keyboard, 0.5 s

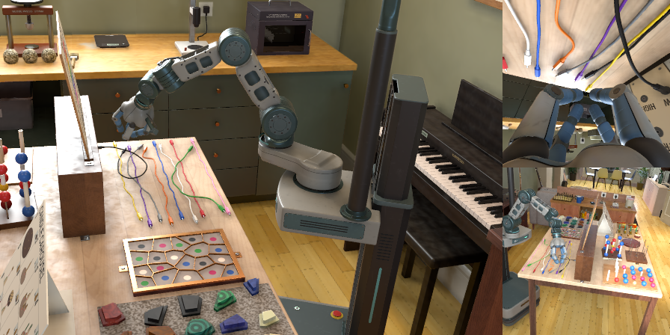R -363 842 1867, -39 82 42, -91 -41 -6, 23, tips 0 -21 158, 21 0 158, 0 21 158, -21 0 158. Base. Camera 925, 3 45 89, 100 -7 0

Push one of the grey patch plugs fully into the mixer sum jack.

> d10 r2 w7 k2 e20 l1
